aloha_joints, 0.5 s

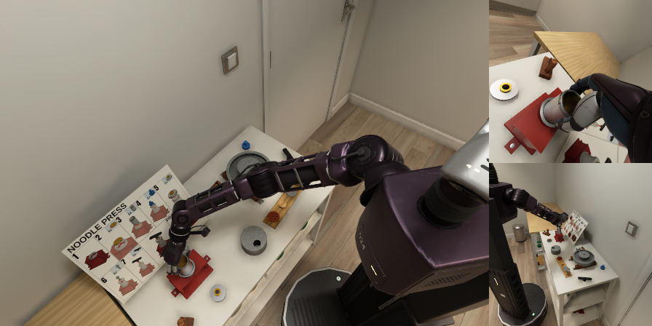R joints 46 26 -44 47 77 -54 -56, 592 -174 145, -1 0 -100, 60 80 -1, 49, tips 13 8 104, 20 70 105, 6 70 105, -9 34 55, -18 32 50. Torso joints 848. Base. Camera 371 169 1097, -4 -59 -80, -99 15 -7
[0.807, 0.448, -0.771, 0.825, 1.346, -0.947, -0.970, 0.61, 0.013, 0.008, 0.104, 0.020, 0.070, 0.105, 0.006, 0.070, 0.105, -0.009, 0.034, 0.055, -0.018, 0.032, 0.050, 0.848, 0.000, 0.000, 0.000]

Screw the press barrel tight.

[0.898, 0.370, -0.749, 0.580, 1.463, -1.082, -1.352, 0.35, 0.013, 0.025, 0.103, 0.019, 0.061, 0.105, 0.005, 0.061, 0.104, -0.009, 0.034, 0.053, -0.017, 0.032, 0.049, 0.848, 0.000, 0.000, 0.000]
